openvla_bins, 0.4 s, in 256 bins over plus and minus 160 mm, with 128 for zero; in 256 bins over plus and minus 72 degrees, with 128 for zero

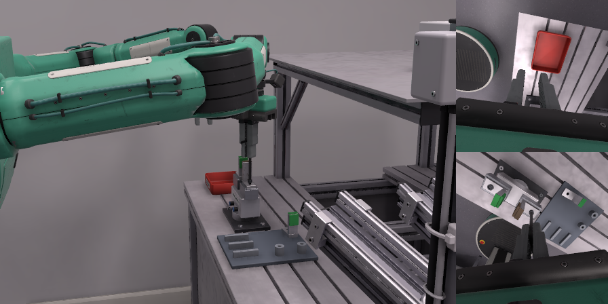R 44 -1 1207, 1 97 25, 82 13 -56, 5. L -64 -83 1475, 2 97 24, 98 -7 19, 22. Base. Camera 473, -1 -97 -25

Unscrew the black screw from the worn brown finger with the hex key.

128 124 126 128 126 128 0 128 128 128 128 128 128 50 128 128 128
